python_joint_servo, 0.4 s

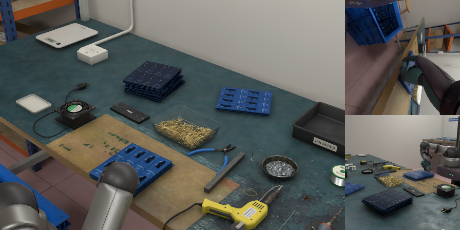R joints 112 90 105 141 -58 54 -81, 340 -41 15, 61 0 -79, -3 100 -3, 0, tips 33 78 94, 29 110 121, 5 40 64, -10 37 59, -22 38 54. Torso joints 470. Base. Camera -263 -746 821, 63 57 -53, 67 -74 -1
arm.servo_j([1.950, 1.575, 1.831, 2.458, -1.013, 0.946, -1.407])
arm.gripper.move(0.000)
arm.move_thumb(0.033, 0.078, 0.094)
arm.move_index(0.029, 0.110, 0.121)
arm.move_middle(0.005, 0.040, 0.064)
arm.move_ring(-0.010, 0.037, 0.059)
arm.move_little(-0.022, 0.038, 0.054)
torso.move(0.470)
base.move(0.000, 0.000, 0.000)

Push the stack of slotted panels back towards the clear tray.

arm.servo_j([1.966, 1.782, 1.861, 2.482, -1.092, 1.047, -1.689])
arm.move_thumb(0.033, 0.079, 0.095)
arm.move_middle(0.005, 0.041, 0.064)
